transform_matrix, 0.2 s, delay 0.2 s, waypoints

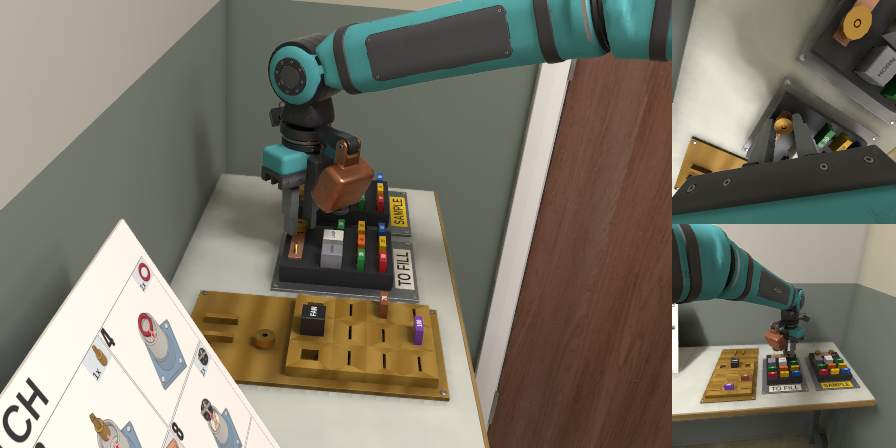R 481 -448 50, 0 0 -100, -89 -45 0, 24. Camera 710 424 521, -27 -84 -46, -96 27 7
matrix: 0.449 -0.894 0.003 0.481 -0.894 -0.449 0.001 -0.448 0.001 -0.003 -1.000 0.050; gripper: 0.024

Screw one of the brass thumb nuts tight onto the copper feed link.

matrix: 0.257 -0.966 0.002 0.481 -0.966 -0.257 0.002 -0.448 -0.001 -0.003 -1.000 0.049; gripper: 0.020
